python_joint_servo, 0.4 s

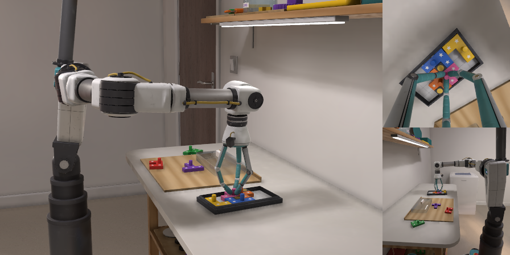R joints 105 72 -101 87 -86 87 71, 536 -438 36, -2 3 -100, -55 83 4, 8, tips 0 -9 198, 9 6 199, -9 5 199. Torso joints 252. Camera 202 -1790 506, 15 97 -19, 99 -15 -1
arm.servo_j([1.825, 1.265, -1.760, 1.514, -1.501, 1.518, 1.230])
arm.gripper.move(0.008)
arm.move_thumb(0.000, -0.009, 0.198)
arm.move_index(0.009, 0.006, 0.199)
arm.move_middle(-0.009, 0.005, 0.199)
torso.move(0.252)

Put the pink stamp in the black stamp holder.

arm.gripper.move(0.017)
arm.move_thumb(0.000, -0.015, 0.199)
arm.move_index(0.014, 0.009, 0.199)
arm.move_middle(-0.014, 0.009, 0.199)
